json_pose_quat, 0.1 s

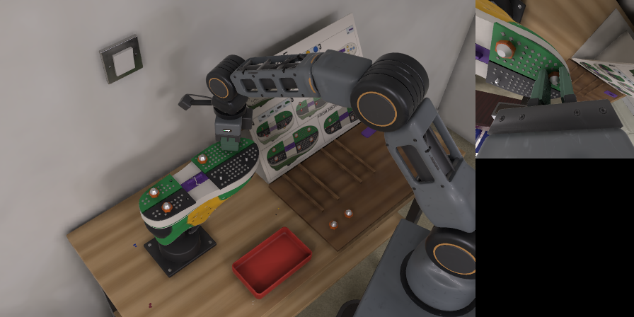R 578 -35 226, 1 0 -100, 43 -90 1, 18. Camera 141 633 1118, 34 -54 -77, -85 -52 -1
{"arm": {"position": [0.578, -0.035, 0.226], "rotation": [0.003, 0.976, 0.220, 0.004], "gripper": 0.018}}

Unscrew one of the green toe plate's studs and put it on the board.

{"arm": {"position": [0.577, -0.034, 0.226], "rotation": [0.001, 0.973, 0.229, 0.003], "gripper": 0.000}}
